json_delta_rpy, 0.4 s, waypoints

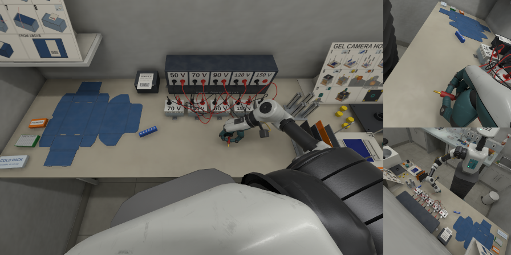R 281 -287 51, -22 18 -96, 56 83 2, 0, tips 18 37 106, 19 56 108, 6 44 63, -10 41 56, -22 41 51. Base. Head -20 60. Camera 54 -28 713, 46 -17 -87, -34 -94 0

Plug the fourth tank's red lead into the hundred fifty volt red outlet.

{"arm": {"position": {"x": 14.0, "y": -12.9, "z": 78.5}, "rotation": {"roll": -22.6, "pitch": -14.9, "yaw": 39.6}, "thumb": {"thumb_x": 3.0, "thumb_y": 20.2, "thumb_z": -13.6}, "index": {"index_x": 5.3, "index_y": -20.1, "index_z": -15.5}, "middle": {"middle_x": 0.0, "middle_y": 1.1, "middle_z": -1.6}, "ring": {"ring_x": -1.0, "ring_y": 1.7, "ring_z": -1.4}, "little": {"little_x": 0.2, "little_y": 0.5, "little_z": -1.1}}, "base": {"forward": -0.1, "left": 0.0, "turn_left": 0.0}}
